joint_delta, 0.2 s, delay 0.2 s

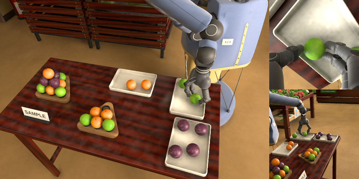R joints -12 134 22 129 -62 34 -48, 544 -392 45, 1 1 -100, -94 -33 -1, 48, tips 0 -36 177, 15 35 178, -15 34 178. Torso joints 337. Base. Camera 1162 -739 833, -68 5 -73, 13 99 -6

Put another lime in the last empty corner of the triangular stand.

R511503500494493514493484t500509498i500493499m500493499 B500500500
